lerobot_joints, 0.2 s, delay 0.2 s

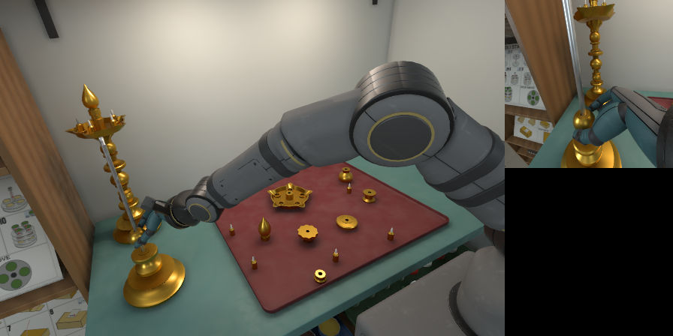R joints -60 43 -18 87 5 -6 72, 498 479 1004, 9 75 -65, 99 -11 0, 21, tips 12 16 104, 12 60 105, 6 38 53. Torso joints 589. Base. Camera -24 417 1378, 82 -33 -47, -42 -90 -10
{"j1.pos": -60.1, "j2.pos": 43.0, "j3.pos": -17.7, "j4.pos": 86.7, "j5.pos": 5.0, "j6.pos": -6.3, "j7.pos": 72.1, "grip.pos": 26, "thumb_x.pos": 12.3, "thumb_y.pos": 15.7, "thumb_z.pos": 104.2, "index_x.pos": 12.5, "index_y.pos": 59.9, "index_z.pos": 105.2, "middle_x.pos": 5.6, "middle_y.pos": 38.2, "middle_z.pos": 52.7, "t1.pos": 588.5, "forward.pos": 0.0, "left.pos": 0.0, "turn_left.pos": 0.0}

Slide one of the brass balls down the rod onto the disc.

{"j1.pos": -61.2, "j2.pos": 46.2, "j3.pos": -19.3, "j4.pos": 86.5, "j5.pos": 0.9, "j6.pos": -8.9, "j7.pos": 78.0, "grip.pos": 7, "thumb_x.pos": 13.7, "thumb_y.pos": 26.7, "thumb_z.pos": 102.3, "index_x.pos": 13.6, "index_y.pos": 49.2, "index_z.pos": 102.4, "middle_x.pos": 5.6, "middle_y.pos": 37.7, "middle_z.pos": 53.4, "t1.pos": 587.5, "forward.pos": 0.2, "left.pos": 0.0, "turn_left.pos": 0.0}
